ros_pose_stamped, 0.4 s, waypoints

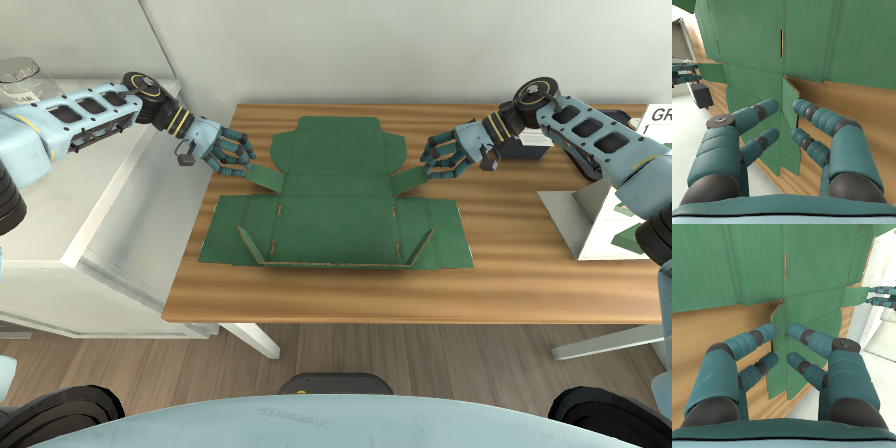R 581 -214 75, 2 70 -72, 1 72 70, 9, tips 19 -14 128, 19 12 128, -19 10 128, -19 -14 128. L 589 211 75, -1 -70 -72, 1 72 -70, 13, tips 18 16 129, 19 -13 129, -19 -13 129, -19 16 129. Base. Head 0 56. Camera 123 0 515, 56 0 -83, 0 -100 0
right_pose: {position: {x: 0.5811, y: -0.2138, z: 0.0751}, orientation: {x: 0.010, y: 0.926, z: 0.376, w: 0.005}}
right_gripper: {position: 0.0093}
right_thumb: {thumb_x: 0.0185, thumb_y: -0.0139, thumb_z: 0.1279}
right_index: {index_x: 0.0186, index_y: 0.0115, index_z: 0.1284}
right_middle: {middle_x: -0.0186, middle_y: 0.0105, middle_z: 0.1283}
right_ring: {ring_x: -0.0186, ring_y: -0.0141, ring_z: 0.1280}
left_pose: {position: {x: 0.5893, y: 0.2109, z: 0.0750}, orientation: {x: -0.009, y: -0.927, z: 0.376, w: 0.004}}
left_gripper: {position: 0.0129}
left_thumb: {thumb_x: 0.0183, thumb_y: 0.0161, thumb_z: 0.1292}
left_index: {index_x: 0.0186, index_y: -0.0130, index_z: 0.1290}
left_middle: {middle_x: -0.0186, middle_y: -0.0130, middle_z: 0.1289}
left_ring: {ring_x: -0.0186, ring_y: 0.0158, ring_z: 0.1291}
base: {forward: 0.0000, left: 0.0000, turn_left: 0.000}
head: {pan: 0.002, tilt: 0.977}

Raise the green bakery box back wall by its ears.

right_pose: {position: {x: 0.5810, y: -0.2340, z: 0.0544}, orientation: {x: 0.009, y: 0.924, z: 0.383, w: 0.003}}
right_gripper: {position: 0.0237}
right_thumb: {thumb_x: 0.0185, thumb_y: -0.0207, thumb_z: 0.1312}
right_index: {index_x: 0.0186, index_y: 0.0212, index_z: 0.1314}
right_middle: {middle_x: -0.0186, middle_y: 0.0207, middle_z: 0.1313}
right_ring: {ring_x: -0.0186, ring_y: -0.0207, ring_z: 0.1311}
left_pose: {position: {x: 0.5899, y: 0.2330, z: 0.0548}, orientation: {x: -0.001, y: -0.924, z: 0.383, w: 0.001}}
left_gripper: {position: 0.0243}
left_thumb: {thumb_x: 0.0183, thumb_y: 0.0205, thumb_z: 0.1312}
left_index: {index_x: 0.0186, index_y: -0.0205, index_z: 0.1314}
left_middle: {middle_x: -0.0186, middle_y: -0.0204, middle_z: 0.1314}
left_ring: {ring_x: -0.0186, ring_y: 0.0208, ring_z: 0.1314}
head: {pan: 0.014, tilt: 0.978}
